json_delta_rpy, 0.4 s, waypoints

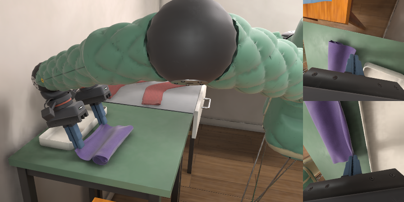R 704 300 842, -34 -1 -94, 94 3 -34, 2. L 700 456 842, -34 -1 -94, 94 3 -34, 2. Base. Camera 288 1052 1283, 28 -87 -40, -95 -32 2

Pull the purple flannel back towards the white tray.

{"right": {"position": {"x": 1.0, "y": 0.3, "z": 0.9}, "rotation": {"roll": 0.0, "pitch": 0.1, "yaw": 0.0}, "grip": 0.15}, "left": {"position": {"x": 1.0, "y": 0.1, "z": 1.6}, "rotation": {"roll": 0.3, "pitch": -0.3, "yaw": 0.0}, "grip": 0.15}, "base": {"forward": -0.1, "left": 0.1, "turn_left": 0.0}}
